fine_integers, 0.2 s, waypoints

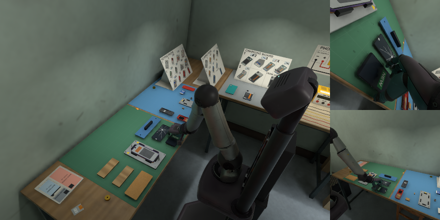R 427 -174 20, 1 -39 -92, 100 0 2, 56, tips 15 -2 124, 15 95 125, 6 43 74, -10 41 66, -22 39 59. Base. Camera 46 741 1012, 36 -70 -62, -87 -49 5
42664,-17370,2007,20050,19899,-3858,5598,1493,-171,12445,1486,9531,12532,645,4323,7401,-961,4055,6585,-2166,3933,5934,0,0,0

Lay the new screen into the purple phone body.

42615,-17280,1417,20185,19893,-3796,5689,1487,-230,12443,1491,9554,12523,646,4324,7411,-962,4054,6591,-2131,3929,5873,5,-20,3
